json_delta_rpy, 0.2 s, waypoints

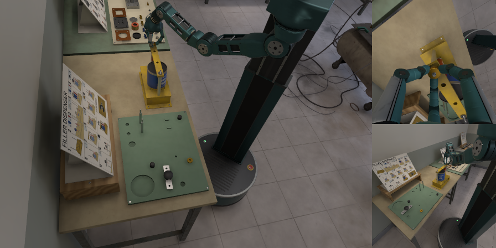R 38 -622 1010, 0 0 -100, 24 97 0, 21, tips 0 -18 152, 17 10 152, -16 9 152. Base. Camera 1084 73 1974, -56 -22 -80, -51 85 13

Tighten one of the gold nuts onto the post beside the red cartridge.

{"arm": {"position": {"x": 0.2, "y": 0.8, "z": 0.8}, "rotation": {"roll": 0.0, "pitch": 0.0, "yaw": -17.5}, "grip": 0.04, "thumb": {"thumb_x": 0.0, "thumb_y": 18.1, "thumb_z": -9.1}, "index": {"index_x": -21.5, "index_y": -12.7, "index_z": -12.8}, "middle": {"middle_x": 20.9, "middle_y": -12.4, "middle_z": -13.6}}}
